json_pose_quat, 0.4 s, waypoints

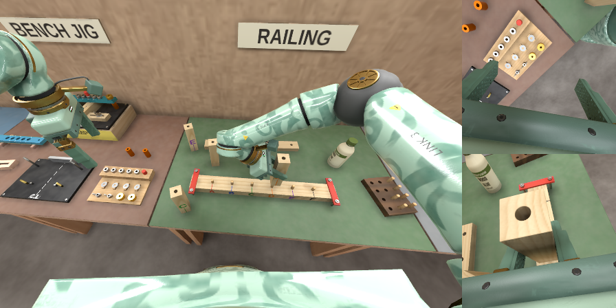R 406 -175 969, -8 -81 -59, -99 10 0, 35. L 406 352 1105, -1 0 -100, -92 -40 1, 110. Base. Head -1 52. Camera 126 -1 1417, 62 -1 -78, -2 -100 0
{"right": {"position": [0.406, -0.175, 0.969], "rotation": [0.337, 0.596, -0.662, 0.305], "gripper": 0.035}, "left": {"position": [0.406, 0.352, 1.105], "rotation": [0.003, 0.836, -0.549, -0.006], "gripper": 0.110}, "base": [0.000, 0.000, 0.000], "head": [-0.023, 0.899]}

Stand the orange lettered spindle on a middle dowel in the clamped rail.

{"right": {"position": [0.407, -0.177, 0.968], "rotation": [0.339, 0.596, -0.660, 0.307], "gripper": 0.024}}
